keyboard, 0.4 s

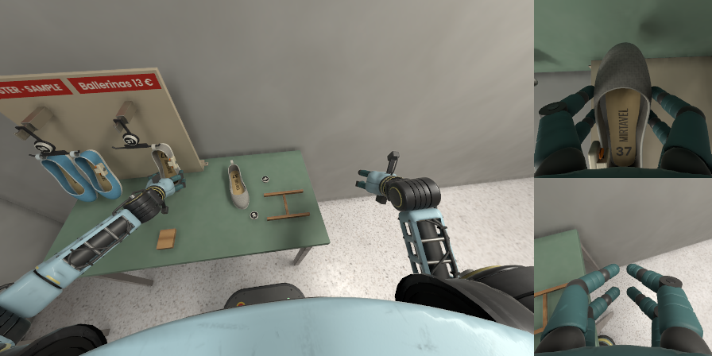R 340 485 349, 13 70 70, 98 0 -18, 8, tips 19 -12 131, 19 12 131, -19 13 131, -19 -12 131. L -377 566 411, -14 51 85, -99 -5 -13, 68, tips 18 41 131, 19 -43 131, -19 -40 131, -19 37 131. Base. Camera 687, 0 81 59, 100 0 0

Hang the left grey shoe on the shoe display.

R> x1 L> z20 thumb -1 18 1 index 0 -22 1 middle -1 -23 2 ring -1 26 2
